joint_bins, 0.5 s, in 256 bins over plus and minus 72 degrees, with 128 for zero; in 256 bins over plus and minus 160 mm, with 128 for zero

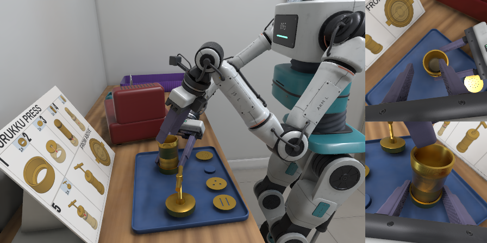R joints 53 7 -81 72 -127 24 0, 533 202 24, 36 77 -53, 90 -43 -1, 69. L joints 29 11 1 113 27 -113 162, 531 230 140, 44 -23 -87, -50 -86 -3, 56. Torso joints 373. Base. Camera 477 911 461, 1 -92 -38, -100 0 -3

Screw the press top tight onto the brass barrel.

128 128 128 128 128 128 128 117 143 168 107 107 164 126 120 176 128 128 128 128
